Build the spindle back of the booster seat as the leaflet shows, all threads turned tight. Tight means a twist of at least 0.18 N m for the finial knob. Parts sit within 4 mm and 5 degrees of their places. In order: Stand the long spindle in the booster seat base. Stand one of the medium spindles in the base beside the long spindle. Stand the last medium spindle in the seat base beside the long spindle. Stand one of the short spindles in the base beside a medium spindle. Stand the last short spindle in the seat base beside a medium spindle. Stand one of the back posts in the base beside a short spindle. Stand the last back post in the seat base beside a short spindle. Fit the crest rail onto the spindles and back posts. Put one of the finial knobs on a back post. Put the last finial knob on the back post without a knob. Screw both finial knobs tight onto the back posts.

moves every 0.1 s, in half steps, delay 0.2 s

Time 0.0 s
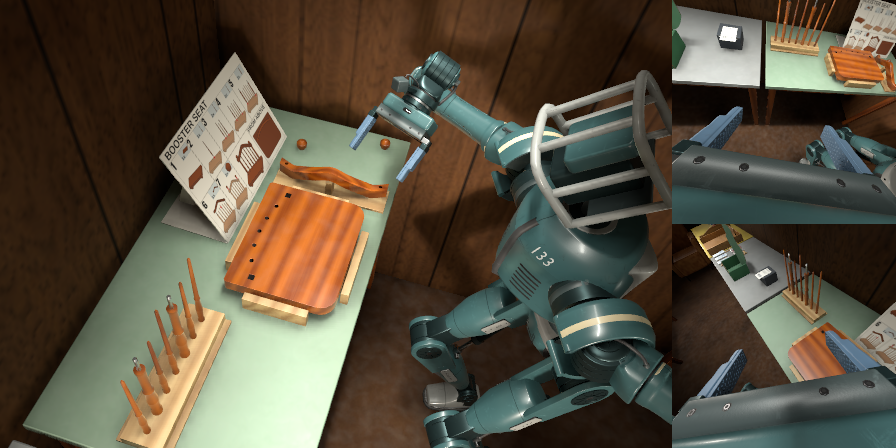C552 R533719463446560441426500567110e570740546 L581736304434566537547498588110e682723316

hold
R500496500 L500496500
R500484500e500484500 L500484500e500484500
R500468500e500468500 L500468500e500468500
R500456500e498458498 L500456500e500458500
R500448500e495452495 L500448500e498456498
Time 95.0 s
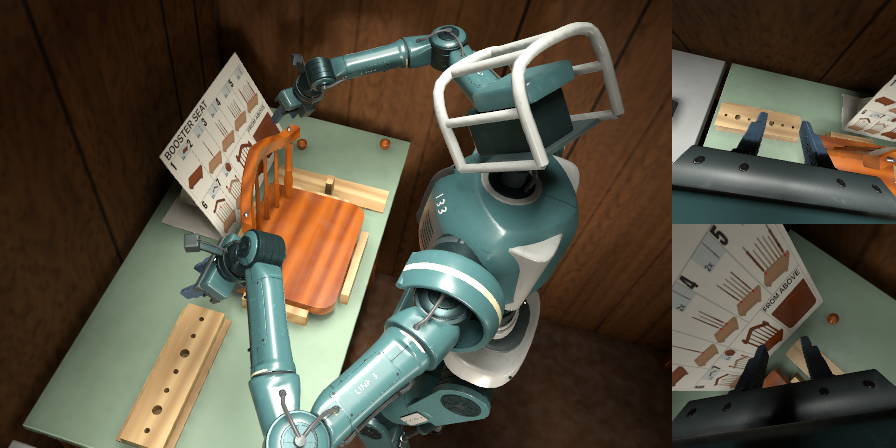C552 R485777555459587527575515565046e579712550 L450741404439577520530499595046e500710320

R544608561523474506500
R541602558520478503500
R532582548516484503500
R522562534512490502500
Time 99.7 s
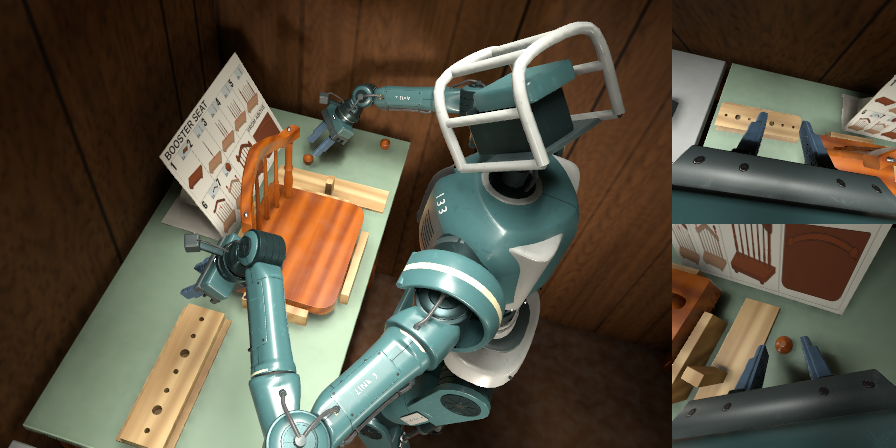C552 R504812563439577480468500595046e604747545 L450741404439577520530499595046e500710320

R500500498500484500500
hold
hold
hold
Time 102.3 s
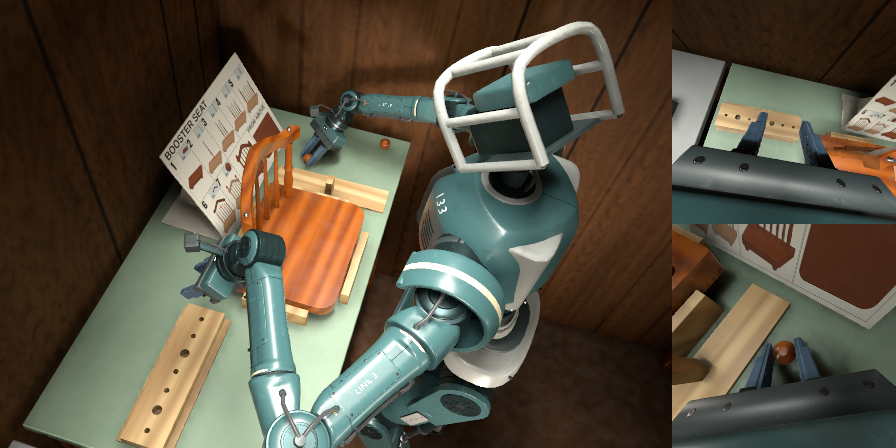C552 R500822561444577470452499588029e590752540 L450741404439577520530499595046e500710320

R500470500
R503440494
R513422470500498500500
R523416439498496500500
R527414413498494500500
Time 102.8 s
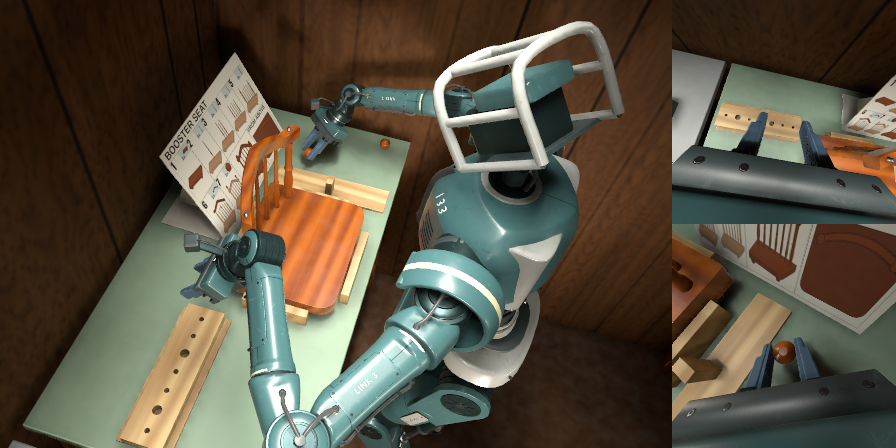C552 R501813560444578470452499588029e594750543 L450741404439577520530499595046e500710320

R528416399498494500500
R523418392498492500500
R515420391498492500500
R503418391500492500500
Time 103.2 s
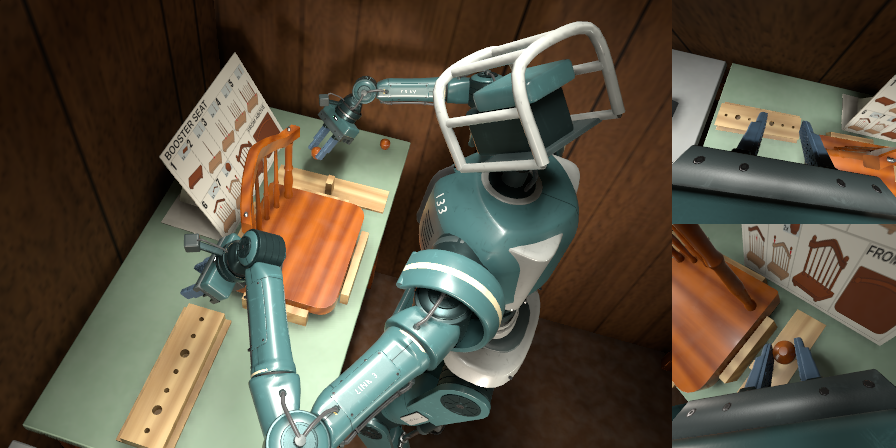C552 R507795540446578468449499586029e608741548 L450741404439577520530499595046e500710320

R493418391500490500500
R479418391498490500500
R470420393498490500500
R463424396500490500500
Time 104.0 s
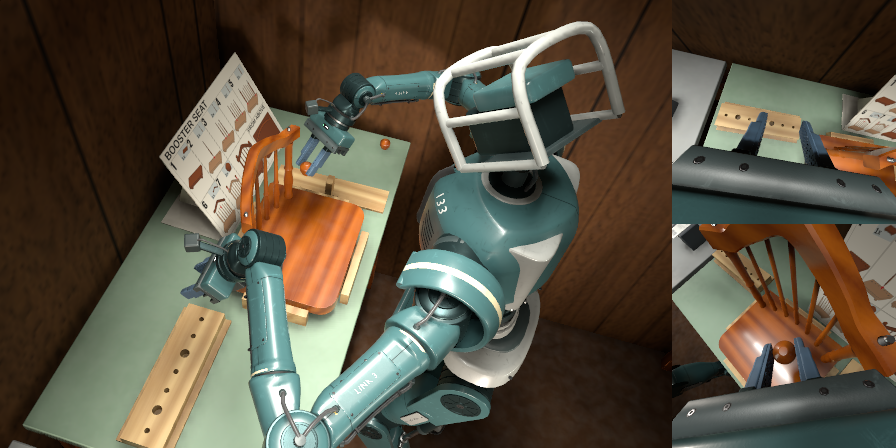C552 R497760493450578461438500578029e592737548 L450741404439577520530499595046e500710320

R450440390500492500500
R443446395500494502500
R438456404500494502500
R441476433
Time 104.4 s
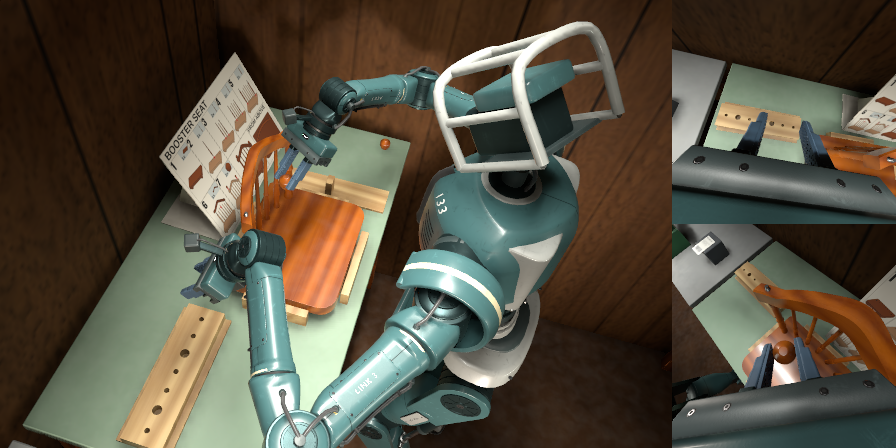C552 R486746469453578458433499575029e567734539 L450741404439577520530499596046e500710320

R447496464
R468502488
hold
hold
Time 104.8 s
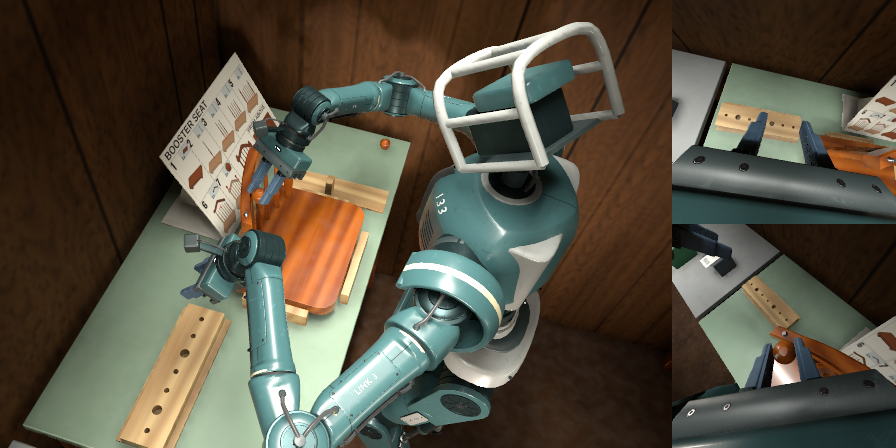C552 R474742456453577457432499573029e550729527 L450741404439577520530499595046e500710320

hold
hold
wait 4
R488504488500498498500
R478508476
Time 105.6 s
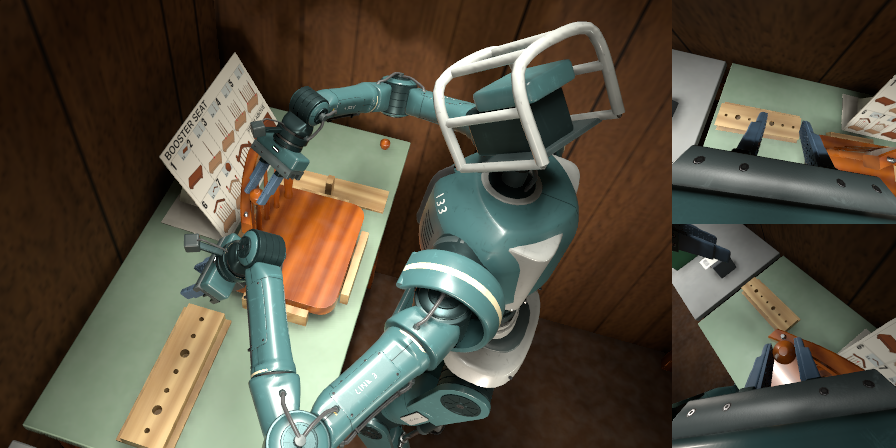C552 R474742456453577457432499573029e550729527 L450741404439577520530499595046e500710320

R475508471
R478508474
R488504486
R496502497
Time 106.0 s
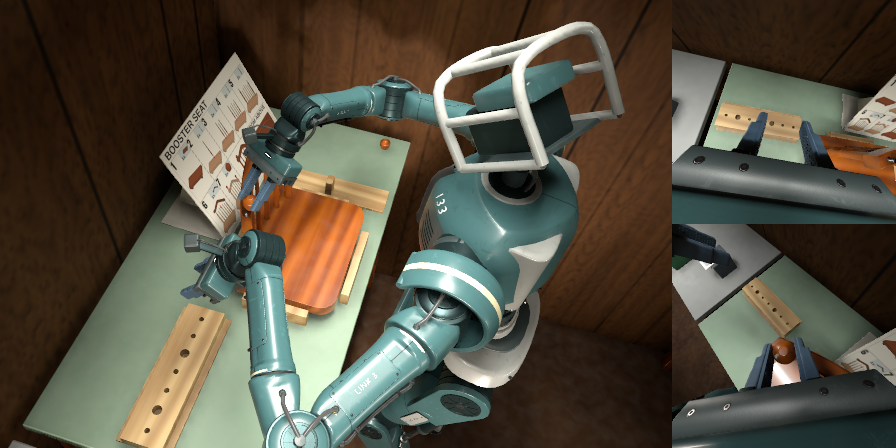C552 R470743452454578457431500572029e546729523 L450741404439577520530499595046e500710320

R500504500
R500508500
R500510500
R500510502
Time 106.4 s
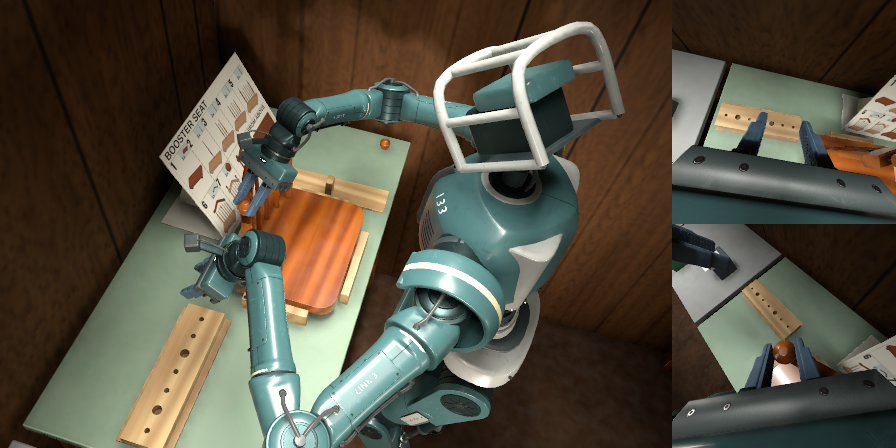C552 R468744450454578457431499573029e545729521 L450741404439577520530499595046e500710320

R500508500
R500506500
hold
hold
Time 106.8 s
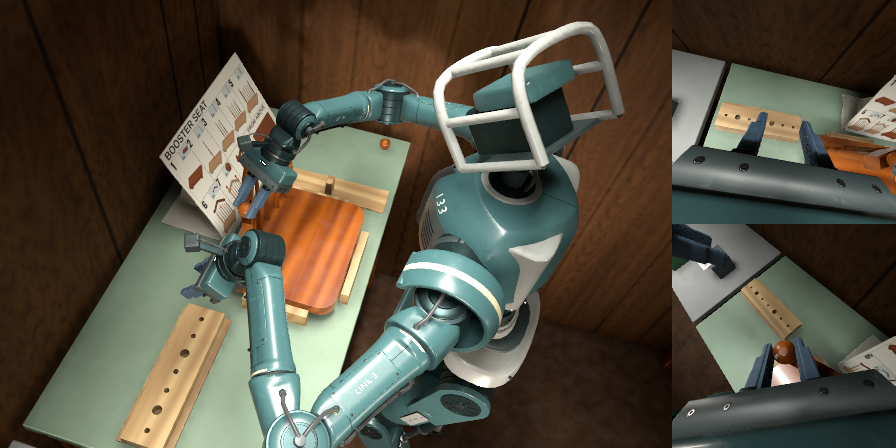C552 R468746451454578457431499573029e546730521 L450741404439577520530499595046e500710320

hold
R500504500500500500517
hold
hold
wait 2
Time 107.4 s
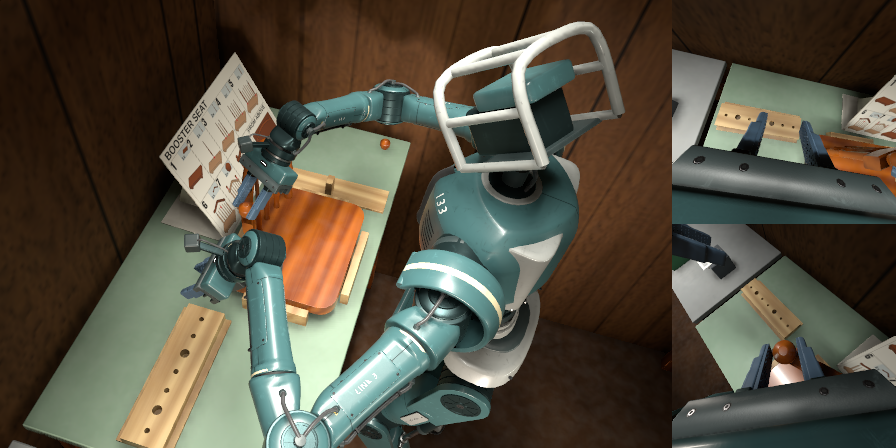C552 R469747451454578457431499573038e546731521 L450741404439577520530499595046e500710320

hold
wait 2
Re499512494
Re498534479
R500500500e498548467
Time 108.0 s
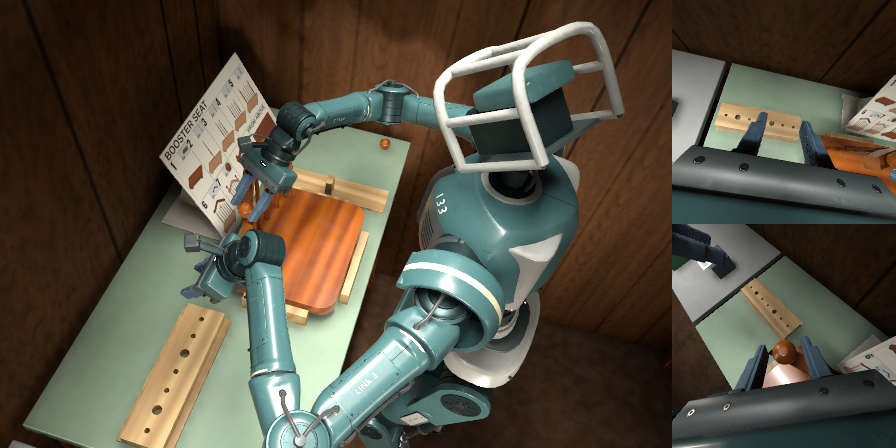C552 R468747451454577457431499573046e546731521 L450741404439577520530499595046e500710320

Re499550461
Re499548457
R500494502e499538461
R505472507e494504487
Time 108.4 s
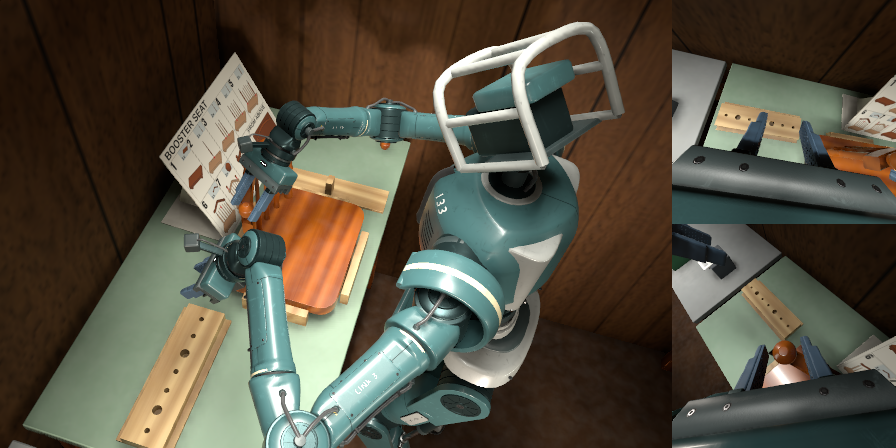C552 R469747450454578457431500572046e546740515 L450741404439577520530499595046e500710320

R516452515500502500500e494478511
R535452533500506500500e509484530
R554470548500510500500
R569502569500516500500
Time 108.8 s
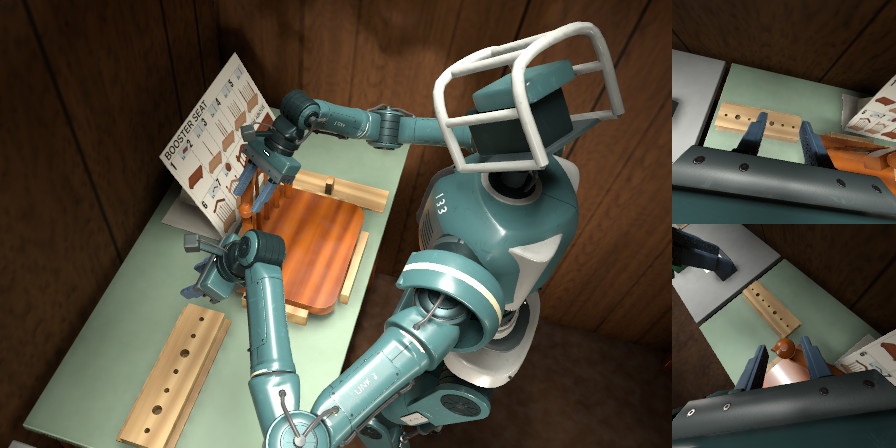C552 R471740453453578457432499573046e545742512 L450741404439577520530499595046e500710320

R577528583500520500500
R577546591500522500500
R573554592498526500500e604548555
R569560593498528498500e614544546
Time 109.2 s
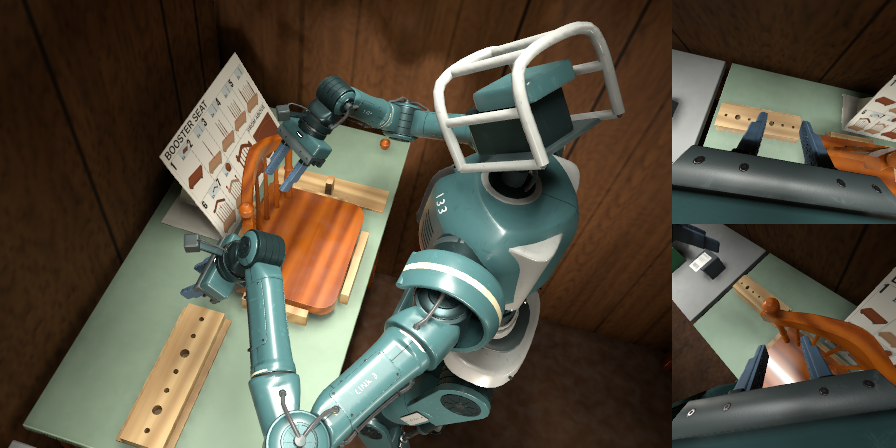C552 R486741469448577464442499581046e556746523 L450741404439577520530499595046e500710320

R564562597500530498500e623534542
R562562598500532500500
R562564598500532500500
R560564598500532498500
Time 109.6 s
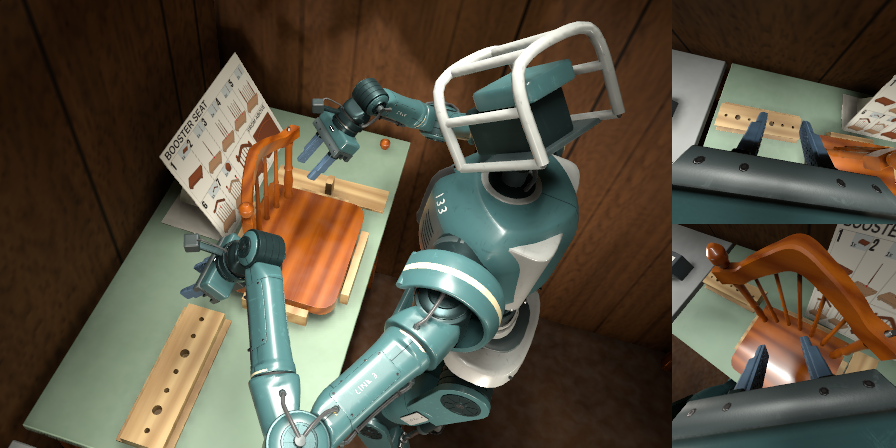C552 R501754490441577476461500592046e581755534 L450741404439577520530499595046e500710320

R560564600500534498500
R560564598500534500500
R560564596500534500500e620470499
R562564598500536500500e609468491
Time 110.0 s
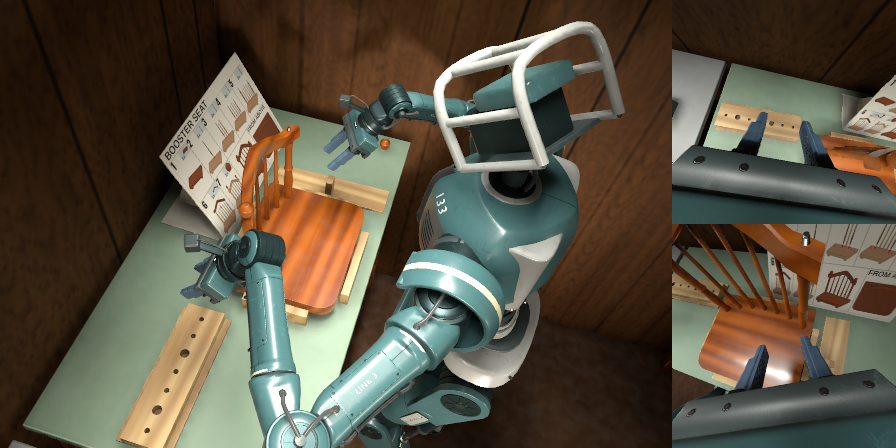C552 R515768511437577491485500599046e611755540 L450741404439577520530499595046e500710320

R562564598500534500500e595478478
R566564599500534498500e585486468
R567564595500532498500
R567564595500532500500
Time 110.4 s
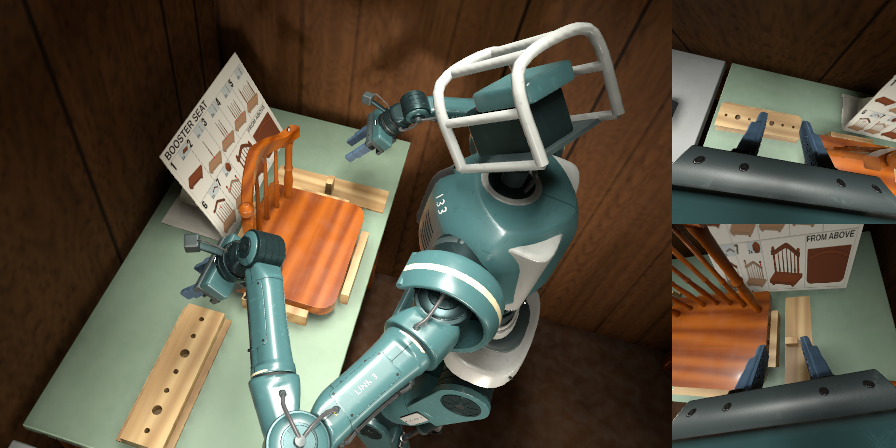C552 R529781533436577507511500599046e635749538 L450741404439577520530499595046e500710320

R566564597500530500500
R568566597500528498500
R569564595500528498500e528506470
R567562593500524500500e520502479
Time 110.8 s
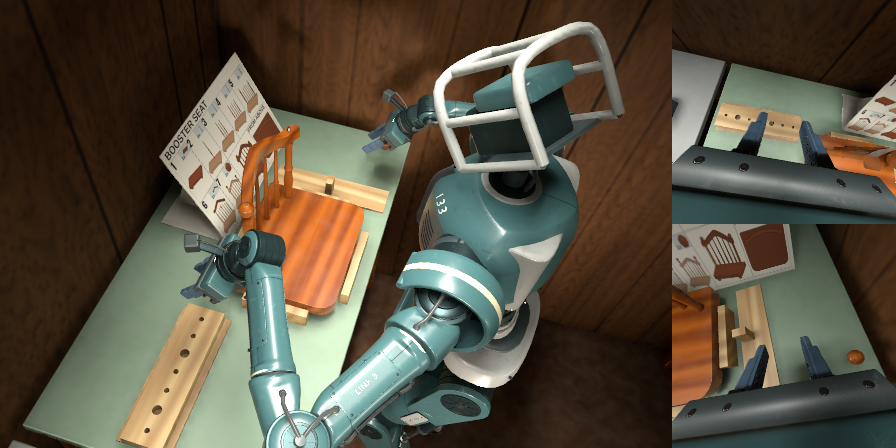C552 R543795554440577521534500594046e649748530 L450741404439577520530499595046e500710320

R562558586500520500500e512502488
R550550572502516500500e505500497
R535536553502510500500e500498502
R519518528e498500502
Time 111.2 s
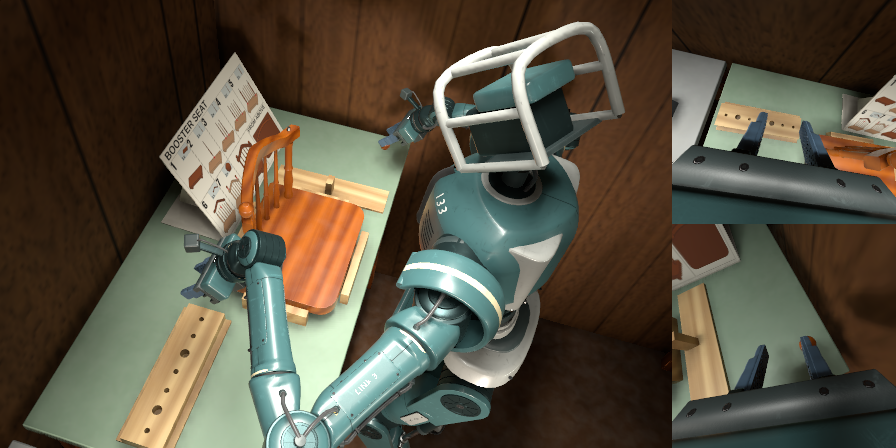C552 R557808574444577531549500587046e654748525 L450741404439577520530499595046e500710320

R506504509500502498500
hold
hold
hold
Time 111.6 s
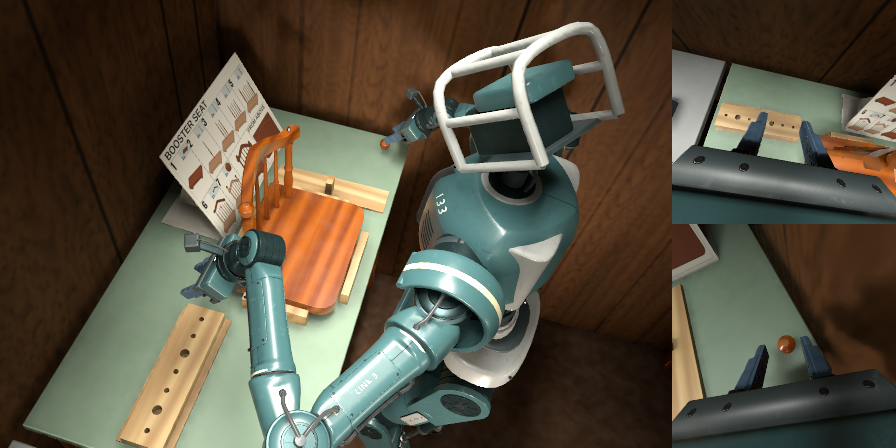C552 R561811579446577534552499586046e654748526 L450741404439577520530499595046e500710320

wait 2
R491522505500500500497
R482544511
R479548513
R484540511
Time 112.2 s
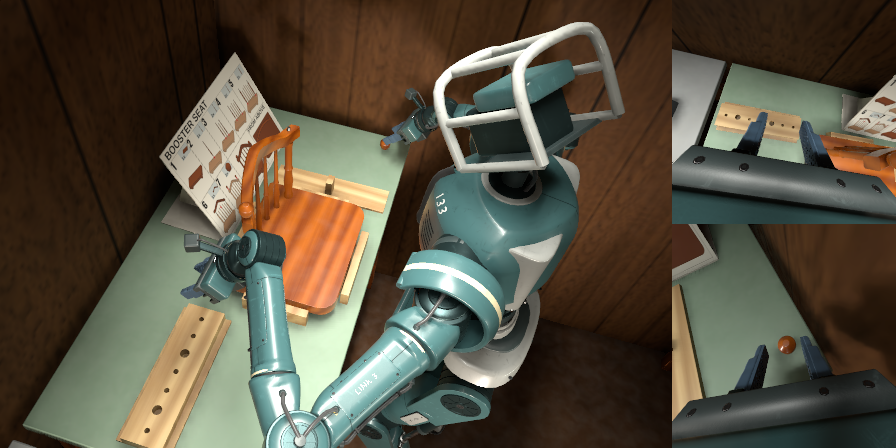C552 R560813580446577534552499586046e652749526 L450741404439577520530499595046e500710320

R491524506
hold
hold
R502500498500500502460
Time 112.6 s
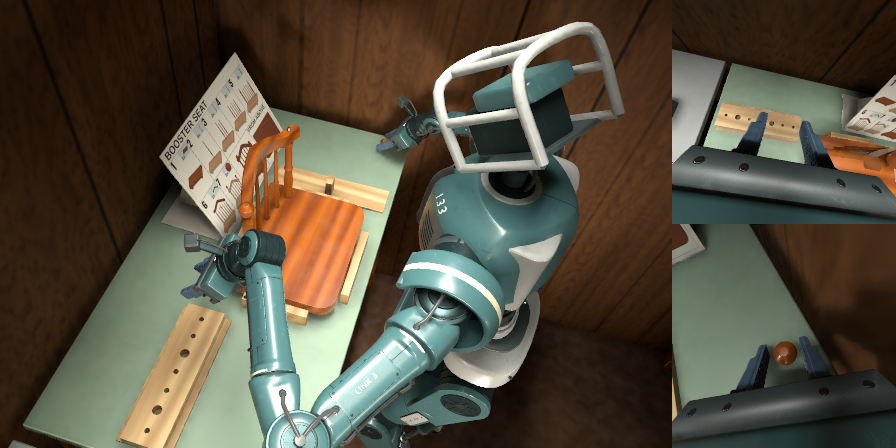C552 R557822582446577534552499586043e647754527 L450741404439577520530499595046e500710320

R500500500500500502460
R500500500500500500461
hold
hold
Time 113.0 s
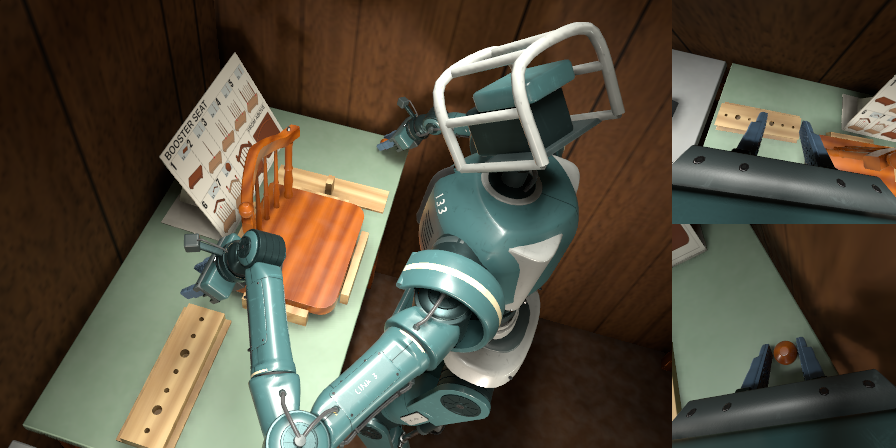C552 R557822582445577533552500586030e647754526 L450741404439577520530499595046e500710320

hold
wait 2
R500472500
R496442497
R479426480500496500500
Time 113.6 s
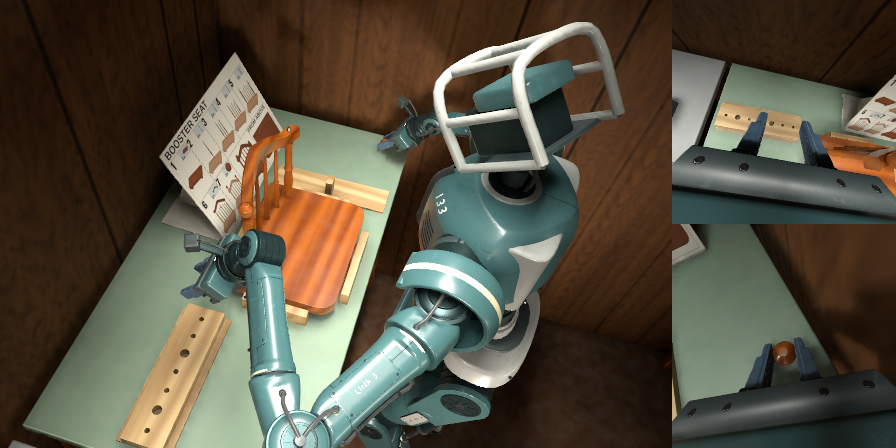C552 R557821582445577533552500586029e647754526 L450741404439577520530499595046e500710320

R460422461500492500500e503478515
R443420443500488500500e490484521
R431420431500486500500e479490525
R427420428498484500500
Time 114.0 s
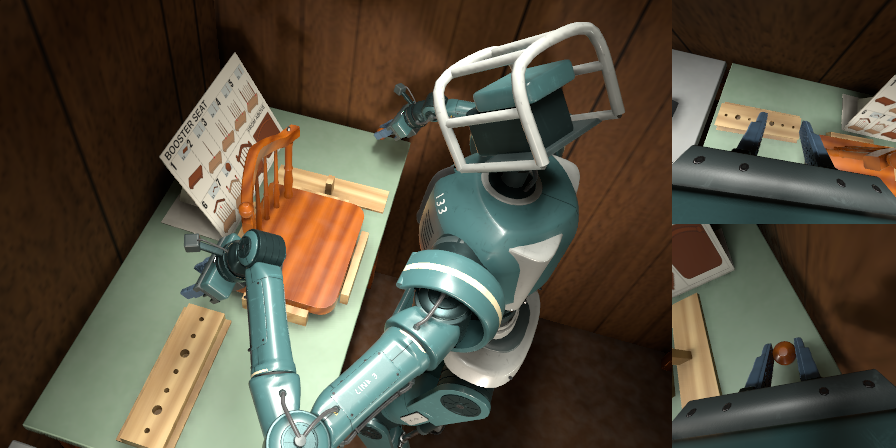C552 R551805576444577531548499588029e649749529 L450741404439577520530499595046e500710320

R428418426498482500500
R429418429500480500500
R431414429500480502500
R433410429500480502500
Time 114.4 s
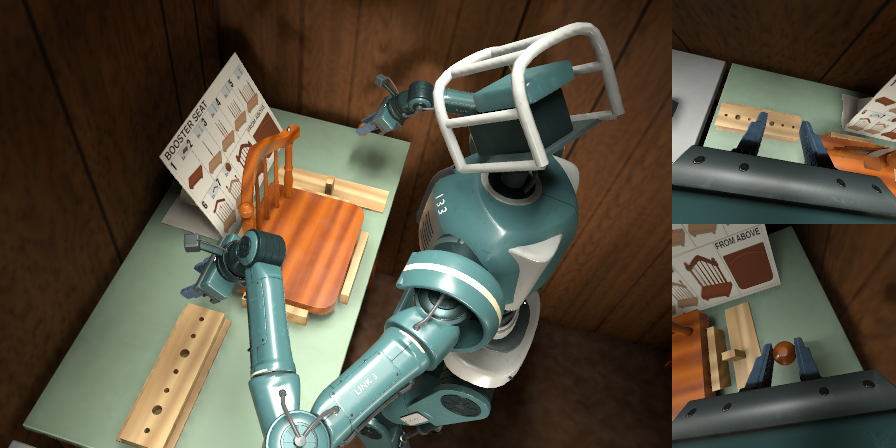C552 R535787560441577524537499593029e643747535 L450741404439577520530499595046e500710320

R436408428500478500500
R439410430500480500500
R440408428500480502500
R438408424498480502500
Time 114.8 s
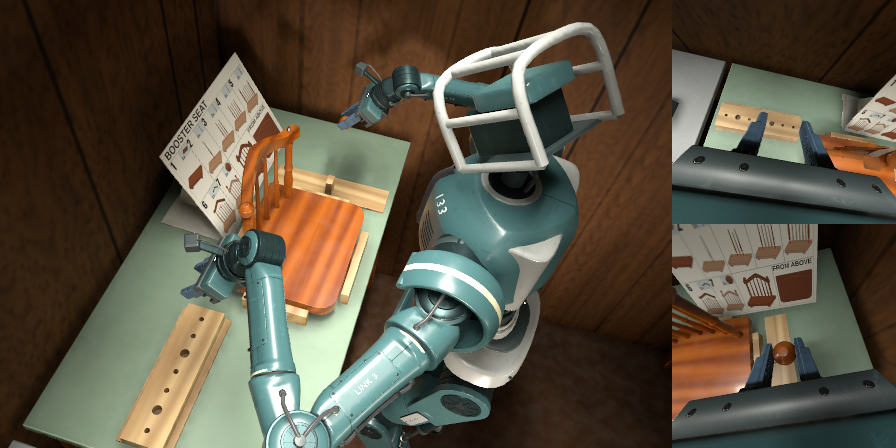C552 R520767544438577515523499597029e628745543 L450741404439577520530499595046e500710320

R436410424500482500500
R432422425500486500500
R429438431500488502500
R437462444500490502500
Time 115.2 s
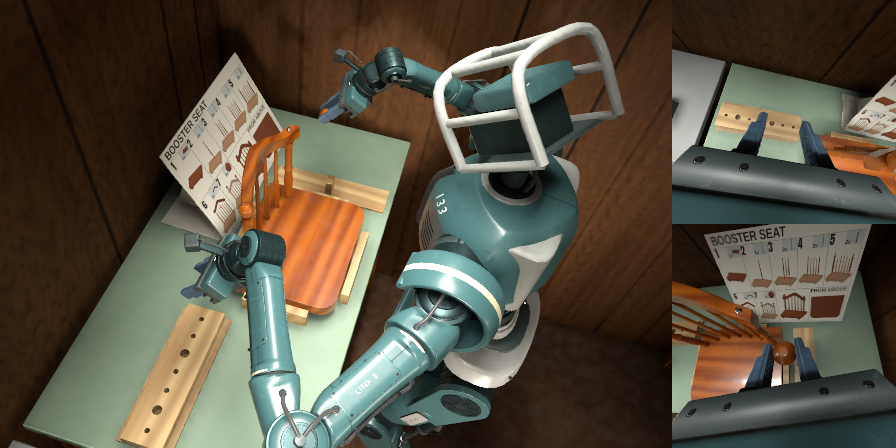C552 R507748528437577506509499600029e604747545 L450741404439577520530499595046e500710320

R450486463500494502500
R473498483
hold
hold
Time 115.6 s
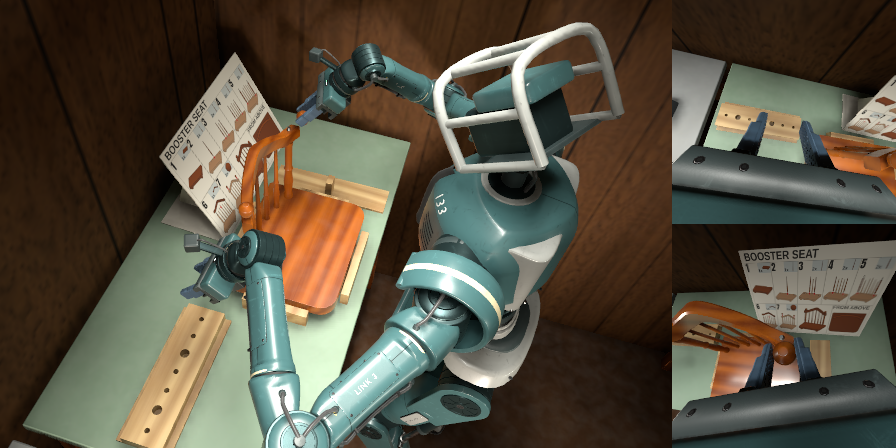C552 R494742517436577502503500600029e583745542 L450741404439577520530499595046e500710320

hold
hold
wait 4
R484504499
R470508497
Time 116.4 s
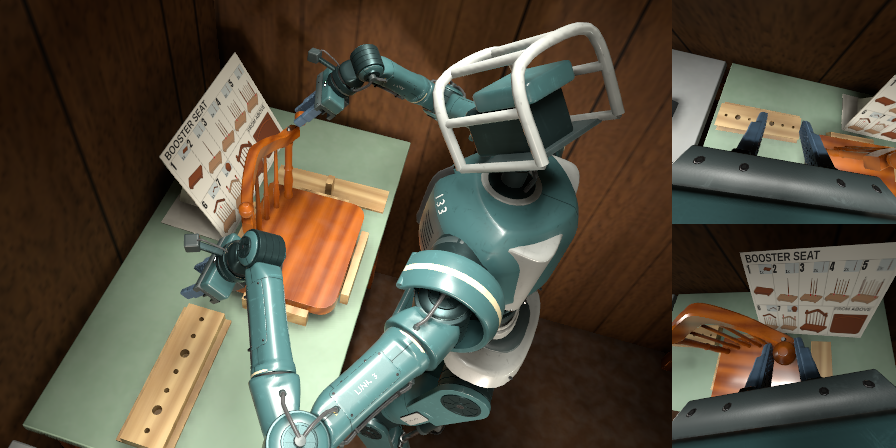C552 R494742517436577502503500600029e582746542 L450741404439577520530499595046e500710320

R466510496
R470508497502500498500
R482504499
R494504499
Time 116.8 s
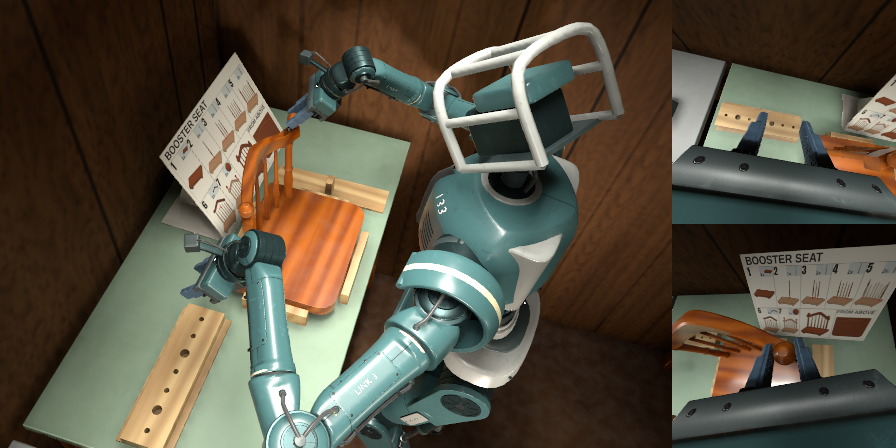C552 R489743517436577502503500600029e579746540 L450741404439577520530499595046e500710320

R500506500
R502508500
R502508500
R500508500
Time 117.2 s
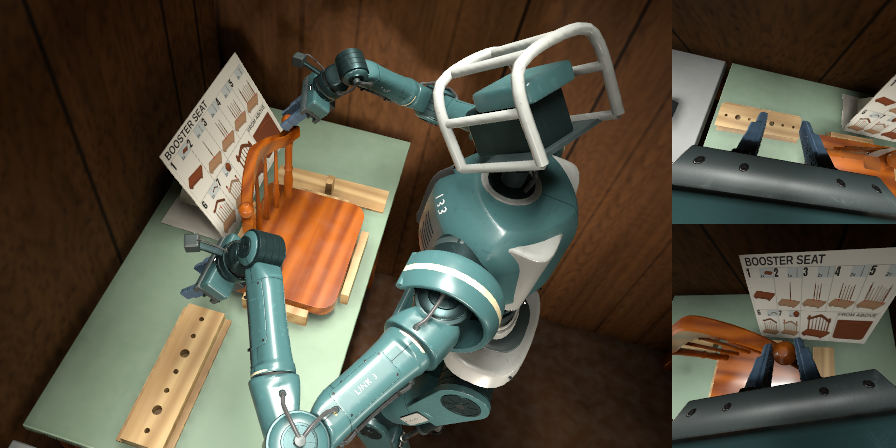C552 R486744517437577503503499600029e577746539 L450741404439577520530499595046e500710320

R500508500e503510494
R500506500
hold
R500502502
